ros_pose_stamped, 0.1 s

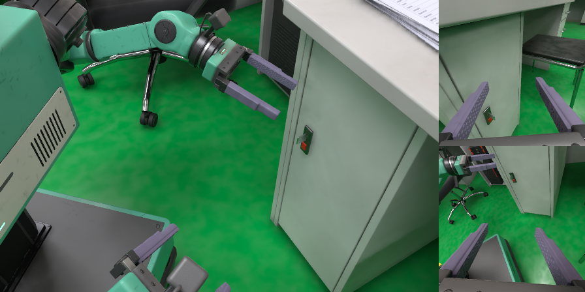R 379 -71 653, 9 77 -63, 81 -42 -41, 80. L 425 284 605, 93 -21 -30, -20 -98 6, 80. Camera 466 -267 1111, -18 62 -76, 97 26 -1
right_pose: {position: {x: 0.3790, y: -0.0711, z: 0.6532}, orientation: {x: -0.812, y: -0.394, z: -0.231, w: 0.364}}
right_gripper: {position: 0.0800}
left_pose: {position: {x: 0.4247, y: 0.2838, z: 0.6051}, orientation: {x: 0.805, y: -0.061, z: 0.584, w: 0.083}}
left_gripper: {position: 0.0800}

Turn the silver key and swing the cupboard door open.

right_pose: {position: {x: 0.3790, y: -0.0711, z: 0.6531}, orientation: {x: -0.812, y: -0.394, z: -0.231, w: 0.363}}
left_pose: {position: {x: 0.4388, y: 0.2779, z: 0.5987}, orientation: {x: 0.764, y: -0.029, z: 0.639, w: 0.086}}
